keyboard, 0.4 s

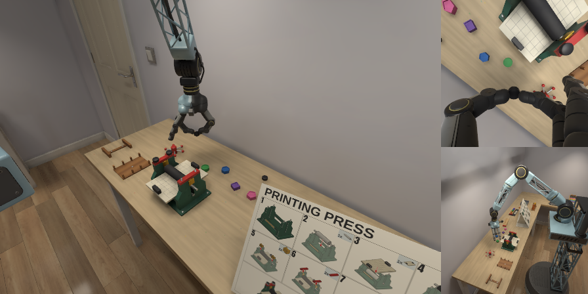R -117 466 798, 0 100 1, -100 0 2, 15, tips 0 -21 158, 30 102 173, 0 17 160, -30 96 175. Base. Camera 640, -2 56 83, 100 3 0

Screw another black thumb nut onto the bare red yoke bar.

> d2 r14 s91 q24 x15 index 0 -4 2
